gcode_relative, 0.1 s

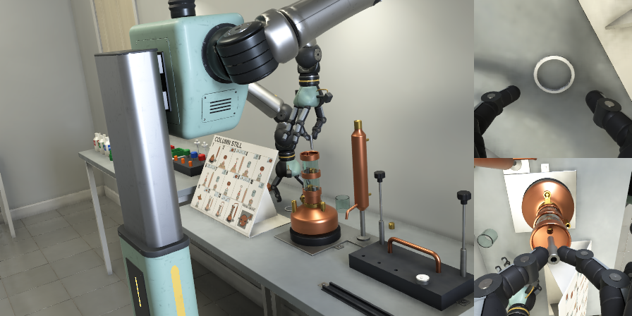R 422 -7 338, -5 0 -100, -100 -1 5, 6, tips 0 -13 144, 23 80 144, 0 11 146, -23 83 144. L 529 258 45, 0 0 -100, -77 64 -1, 66, tips 0 43 145, 23 -100 131, 0 -41 147, -23 -101 131. Base. Camera -519 -1119 674, 50 83 -26, 83 -54 -11

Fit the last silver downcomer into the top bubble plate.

T1 G91 G1 X-0.4 Y-0.6 Z-3.3 A0.2 B0.0 C0.0 S0.0
T2 G91 G1 X0.0 Y0.0 Z0.0 A0.0 B0.0 C0.0 S64.6
T2 M100 (thumb) 0.0 -1.9 0.0
T2 M100 (middle) 0.0 2.7 0.0
